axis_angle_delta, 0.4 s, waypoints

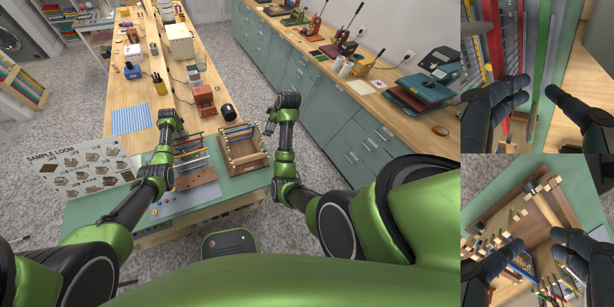R 593 -294 265, -7 22 -97, -92 36 14, 30, tips 0 -24 146, 12 23 147, -12 23 147. L 749 167 124, -7 -18 -98, 98 17 -10, 17, tips 0 18 146, 12 -16 147, -12 -17 147. Base. Camera 104 -12 899, 51 -9 -85, -17 -99 0

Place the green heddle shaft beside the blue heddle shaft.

right position: 0.0 0.0 0.0; rotation: 0.97 -0.25 -0.03 0.7; gripper: 3.0; thumb: 0.0 0.0 0.0; index: 0.0 0.0 0.0; middle: 0.0 0.0 0.0
left position: 0.0 0.0 0.0; rotation: -0.75 -0.29 0.60 0.9; gripper: 0.1; thumb: 0.0 -0.9 0.0; index: 0.0 0.8 0.0; middle: 0.0 1.0 0.0
base: 0.0 0.0 0.0
